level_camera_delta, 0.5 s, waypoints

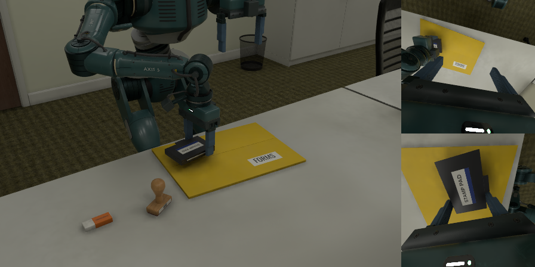R -7 539 910, 0 100 0, -63 0 77, 75. L 104 305 1035, 0 100 0, 84 0 55, 110. Camera 584, 0 49 87, 100 0 0

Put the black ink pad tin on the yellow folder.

R597499535500492499490 L500500500
